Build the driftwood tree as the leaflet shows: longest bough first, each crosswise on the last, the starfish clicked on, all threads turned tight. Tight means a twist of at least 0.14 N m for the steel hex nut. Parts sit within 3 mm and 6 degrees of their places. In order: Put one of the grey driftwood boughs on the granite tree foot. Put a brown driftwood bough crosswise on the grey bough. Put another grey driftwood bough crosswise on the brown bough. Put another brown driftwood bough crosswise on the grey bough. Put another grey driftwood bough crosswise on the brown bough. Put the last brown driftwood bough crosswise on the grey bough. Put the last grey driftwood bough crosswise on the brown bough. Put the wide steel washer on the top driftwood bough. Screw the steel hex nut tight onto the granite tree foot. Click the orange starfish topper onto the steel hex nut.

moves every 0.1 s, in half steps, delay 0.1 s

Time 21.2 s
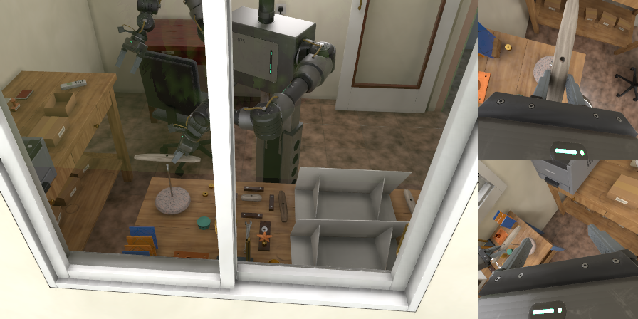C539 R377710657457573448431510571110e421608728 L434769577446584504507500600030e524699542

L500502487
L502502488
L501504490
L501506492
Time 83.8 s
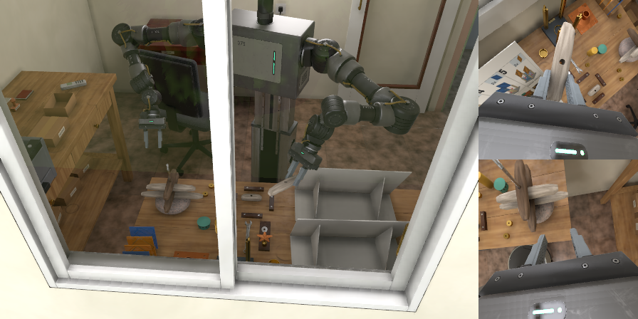C539 R405783615500584445400500499046e373692699 L546751523458586470442500581030e635695543

hold
L474504511500504500500e478496486
L447506526500508500500e455490469
L421508541500512500500e425488455
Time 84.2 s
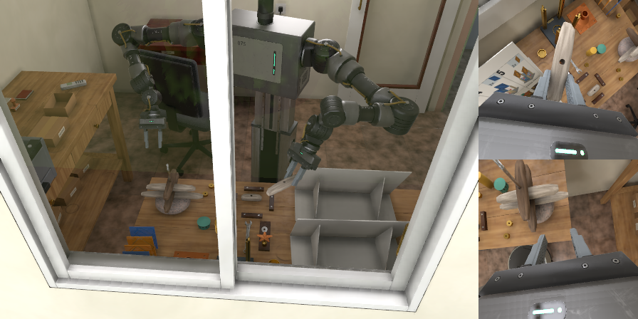C539 R405783614500584445400500499046e373692699 L541752525457586471444500583030e630694541

L405510546500514500500e405482449
L394512552500514500500e387486448
L392512553500514500500e380486453
L394510554500516500500e377486463
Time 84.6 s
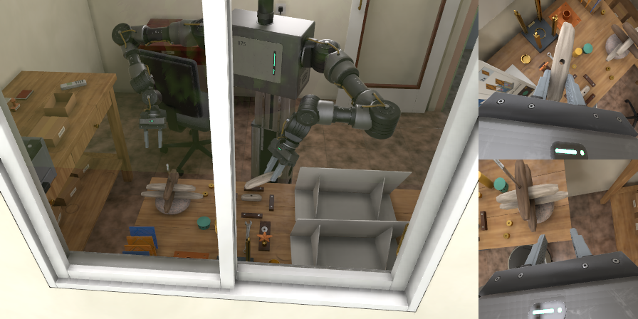C539 R405783614500584445400500499046e373692699 L521754534455586475452500588030e610691531

L395510555500516500500e377494472
L396510553500516500500e381508481
L396512553500516500500e382514491
L394512554500518500500e383512498
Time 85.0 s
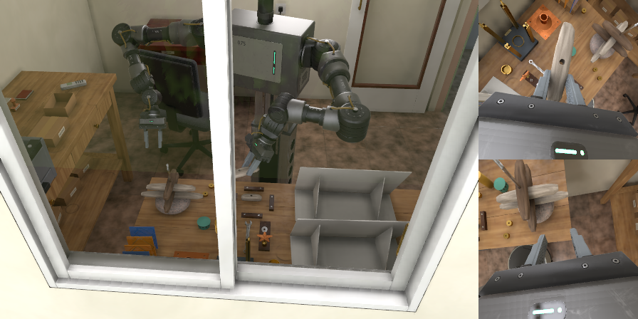C539 R405783615500584445400500499046e373692699 L501756545453586480462500592030e585692527

L395512555500518500500
L396512553500518500500
L396512553499520502500
L395510555501522503500
